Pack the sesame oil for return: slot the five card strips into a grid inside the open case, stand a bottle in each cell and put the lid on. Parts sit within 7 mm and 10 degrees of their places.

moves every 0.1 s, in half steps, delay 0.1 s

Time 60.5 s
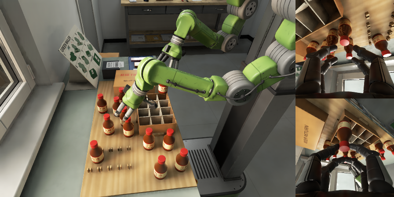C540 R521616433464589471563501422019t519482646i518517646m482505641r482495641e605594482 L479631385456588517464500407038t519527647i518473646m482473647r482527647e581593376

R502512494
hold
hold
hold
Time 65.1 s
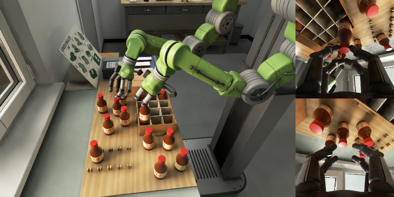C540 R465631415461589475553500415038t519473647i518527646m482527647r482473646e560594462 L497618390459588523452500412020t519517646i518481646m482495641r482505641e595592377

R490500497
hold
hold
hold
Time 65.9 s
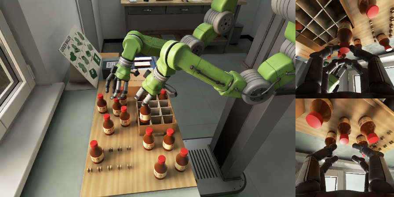C540 R463632414460588475553500415038t519473647i518527646m482527647r482473646e557593460 L498618390459588523452500412020t519517646i518481646m482495641r482505641e595592377

R501530502 L500552500t499473487i501539478
R502522501 L502564501
R502512501 L502560501
R502504501 L502546501
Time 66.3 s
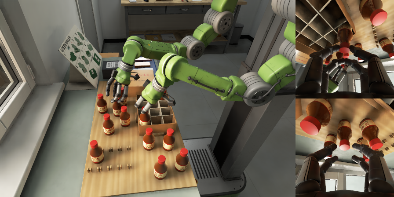C540 R463637415460588475553500415038t519473647i518527646m482527647r482473646e558594461 L497631390459588523452501412020t518517646i518481646m482495641r482505641e597595377

L502530501
L504522499
L504510501
hold
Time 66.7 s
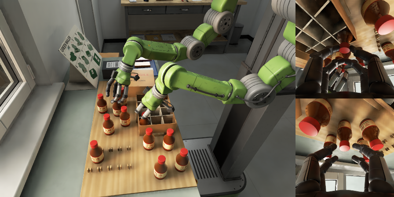C540 R463638415460588475553500415038t519473647i518527646m482527647r482473646e558594461 L497637390459588523452501412020t518517646i518481646m482495641r482505641e599596377

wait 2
Rt500506500i500495500m500494500r500505500 L502500501t500486494i500521491m500512494r500488494
R502500501t500511500i500490500m500489500r500511500 Lt501500500i500501500m500501500r500499500
R502502501t500512500i500489500m500488500r500512500 Lt500501500i500499500m500499500r500501500
Rt500505500i500490500m500495500r500506500 Lt500501500i500499500m500499500r500501500
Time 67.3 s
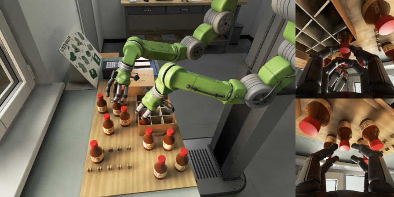C540 R463638415460588475553500415028t519479647i518523646m482522647r482477647e558594461 L497637390459588523452500412021t518518646i518481646m482494642r482506641e599597377

Rt500499500i500501500m500495500r500505500 Lt500501500i500498500m500499500r500501500
R502496501t500508497i500491497m500492497r500507497 L502498501t500502500i500498500m500498500r500502500
R502482501t500520492i500476490m500478490r500522490 L502484501t500508500i500492500m500487502r500512502
R503462503500498500500t500529485i500463480m500467480r500532480 L502468499t500509499i500494500m500484503r500515503
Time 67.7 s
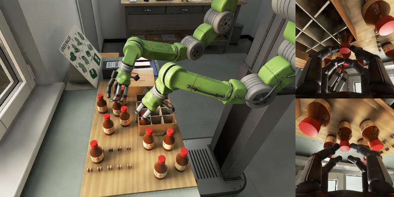C540 R463638415460588475553500415023t519481647i518520647m482514646r482486646e558594461 L497637390459588523452500412026t518521647i518478646m482492642r482508642e599597377

R511436505500494500500t499529485i500460477m500472482r500528482 L504452485500490500500t500505500i500497501m500485504r500515504
R524420511500492500500t499529485i500459476m500473483r500526483 L509446467500480500500m500491503
R548420520500490500500m500474483r500526484 L516470444500476500500m500495501r500506501
R573432529500488500500 L519500426500476500500t500499500m500497501r500503501
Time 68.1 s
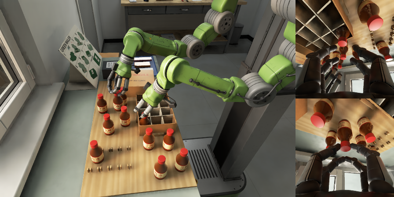C540 R465627416461588474556500417019t518484646i518520647m482505642r482495642e558593461 L498629386457588520458500409039t518528646i518473647m482476646r482524646e599595376

R588454535500486500500t500528486 L517516426500480500500i500500499
R595472540500488500500 L514518435498484499500
R591486539501490498500 L511514455498488499500
R580494533501492498500 L508508473498492501500
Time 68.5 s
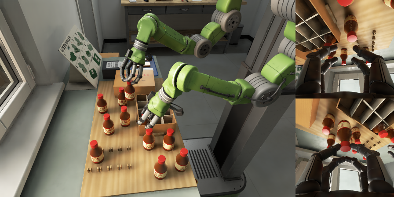C540 R482616423462588470563500422019t518485646i518520647m482505642r482495642e570595467 L501630371455588514472501404037t518527646i518474646m482473647r482527647e602596377

R552506521501494498500 L503502488
R524516511t500527486i500460477m500475484r500525484
R507514504
hold
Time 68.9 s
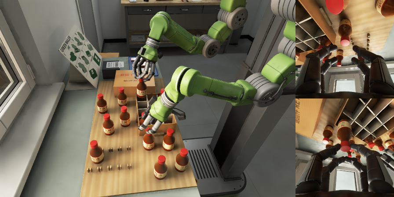C540 R493617427464588469566500425019t518485646i518520647m482505642r482495642e580596471 L502631368454588512475500403038t518527646i518473646m482473647r482527647e603596377

hold
hold
R503512503 L504512501
R501530504 L502526501
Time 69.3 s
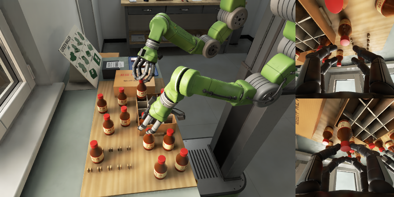C540 R493618428465588469566500425019t518485646i518520647m482505642r482495642e581597471 L502631368454588512475500403038t518527646i518473646m482473647r482527647e603596377

R501552504 L502530501
R499564502 L502524501
R502560501
R502546501 L502502501
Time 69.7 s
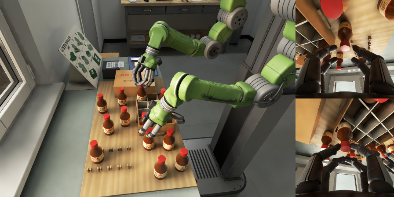C540 R493629428465588469566500425019t518485646i518520647m482505642r482495642e583599472 L502637368454588512475500403038t518527646i518473646m482473647r482527647e604597377

R504532501
R504522501
hold
Ri499459477r500525485
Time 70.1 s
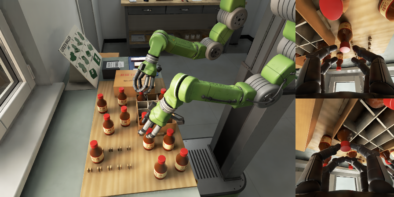C540 R493637428465588469566500425019t518485646i518520647m482505642r482495642e586601473 L502638368454588511475500403038t518527646i518473646m482473647r482527647e604597377

R502500501
hold
R502502501t500521491i499468485m500480489r500520489 L502500501t500498500i500502500m500503500r500497500
Rt500507498i500488497m500493497r500507497 Lt500492500i500508500m500509500r500492500
Rt500499500i500501500m500501500r500499500 L502500501t500488500i500511500m500513500r500488500
L502502501t500489500i500511500r500489500
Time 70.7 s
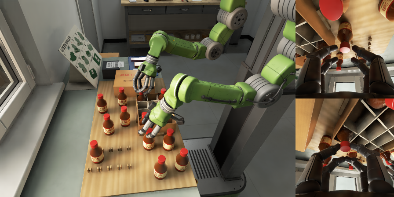C540 R493637428465588469566500425020t518484647i518520647m482505643r482495643e586601473 L502638368454588511475500403033t518524646i518475646m482476647r482524647e604597377

Rt500499499i500502499m500501499r500499499 Lt501500500i500501500r500495500
Rt500499500i500502500m500501500r500498500 Lt500495497i500508497m500507497r500494497
R500496500t500495500i500505500m500508501r500492501 L502498501t500483493i500523490m500520490r500481490
R501478498t500490500i500509500m500516503r500485503 L502482501t500473488i500535482m500531481r500469482
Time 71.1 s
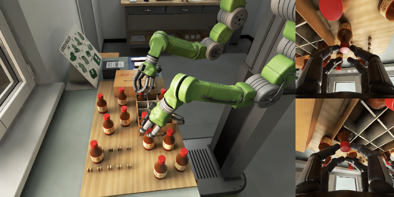C540 R493637428465588469566500425025t518481647i518523646m482507643r482492642e586601473 L502638368454588511475500403023t519519647i518480647m482487646r482514646e604597377

R498460493500502500500i500506500m500516503r500485503e494498498 L504460501500502500500t500471486i500538479m500529481r500471482e494484498
R481462465500508500500t500496500i500502500m500512503r500488503 L510434507500508500500i500539478m500526483
R460476435500512500500i500498500m500507501e442484469 L520420518500514500500e496490499
R448492414500512500500r500496501 L535424537500518500500
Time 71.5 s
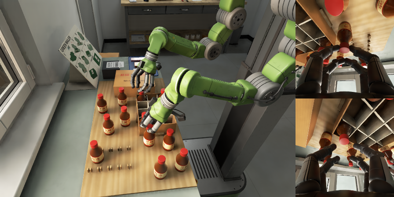C540 R491631425464588470564500423041t518472647i518529647m482523646r482477646e582600471 L503630368455588513473500404019t518517646i518481646m482496642r482505642e604595377

R442500406500512500500m500502500 L551434556500520500500
R444502411500512500500 L565456571500520500500
R454500422499512502500 L571472579500518500500
R468500443499508502500 L572484577502516499500
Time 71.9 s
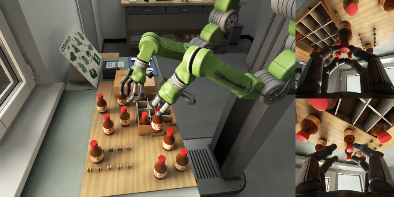C540 R479631406462589474557500418038t518473647i518527647m482526646r482473647e567596461 L512617379456588518461499408019t518517646i518481646m482496642r482505642e610593378

R481500465499504502500 L564494566502514499500
R492500485 L541508545e532506490
Re497500497 L519516522500504500500e514516494
L506514508
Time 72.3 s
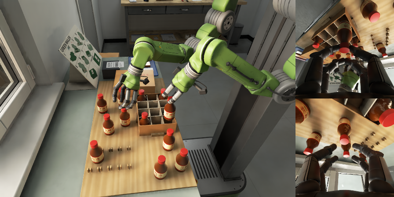C540 R474631398460588476553500415038t518473647i518527647m482526646r482473647e561594455 L525616392458588522453500412019t518516646i518481646m482496642r482505642e621592376

hold
hold
hold
R501512502 L504514501
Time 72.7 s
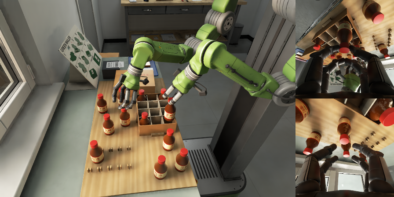C540 R474631398460588475553500415038t518473647i518527647m482526646r482473647e561593455 L525618393458588522452500412019t518516646i518481646m482496642r482505642e622593376

R501526502 L501534502
R501528502 L501552502
R502522501 L502562501
R502512501 L504558501
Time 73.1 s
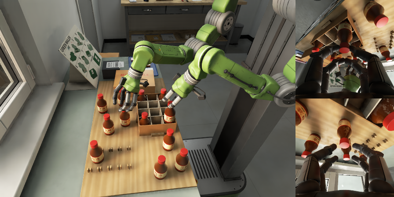C540 R474636398460588475553500415038t518473647i518527647m482526646r482473647e562594455 L525625393458588522452500412019t518516646i518481646m482496642r482505642e624594375

R502504501 L502546501500500500500
L502530501
L504522501
L504510501
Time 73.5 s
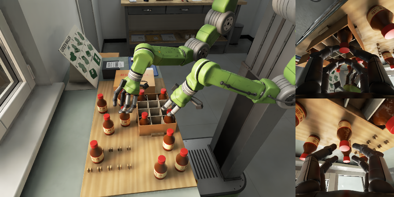C540 R474638398460588475553500415038t518473647i518527647m482526646r482473647e562595456 L525636393459588523452500412019t518516646i518481646m482496642r482505642e626596375

L502502501
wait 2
Rt500503500i500497500m500498500r500503500 Lt500479491i501531485m500520489r500480489
R502500501t500509500i500492500m500492500r500509500 Lt500493498i500512497m500507497r500493497
R502502501t500513500i500488500m500489500r500512500 Lt500501500i500499500m500499500r500501500
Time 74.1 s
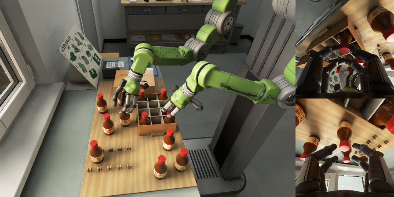C540 R474638398460588475553500415037t518473647i518527647m482526646r482474647e562595456 L525637393459588523452500412020t518517646i518481646m482495642r482505642e627596376

Rt500511500i500489500m500489500r500511500 Lt500501500i500499500
Rt500506497i500491497m500492497r500509497 Lt500501500i500499500m500499500r500501500
R501496502t500515492i500476489m500480491r500520490 L501498502t500502500i500498500m500499500r500502500
R502482501t500525486i500464479m500470482r500530481 L502482501500498500500t500505500i500495500m500492501r500508501
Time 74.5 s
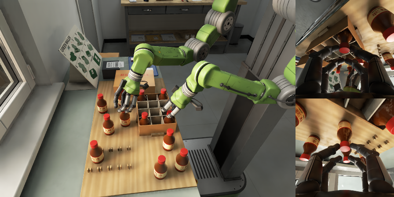C540 R474638398460588475553500415022t518482648i518520648m482515646r482486646e562595456 L525637393459588523452500412024t518519647i518479647m482493643r482508642e627596375

R502462501t500527486i500464479m500474484r500526483 L501462498500492500500t500510500i500491500m500484503r500515503
R504440501500496500500t500529486i500461478m500476486r500524486 L501448484500474500500t500507500i500494500m500484503r500515503
R509424507500494500500 L502450465500454500500t500503500i500498500m500488503r500511503
R530422517500492500500t500528486 L499476437500444500500i500501500m500493501r500506501
